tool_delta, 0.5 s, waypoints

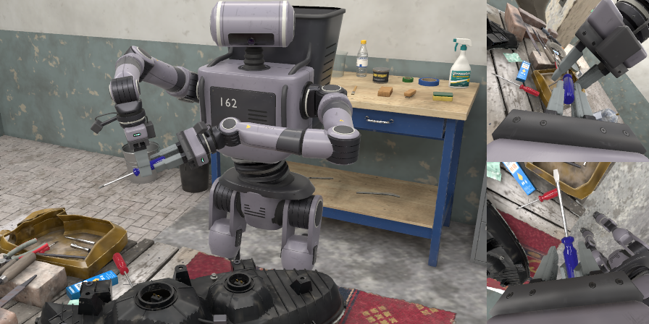R -262 526 1275, 13 99 4, -30 1 95, 40. L -229 518 1289, -92 30 -27, -39 -49 78, 19. Camera 1655, -1 37 93, 100 2 0

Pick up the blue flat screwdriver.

R500501484 L500500500500500500481
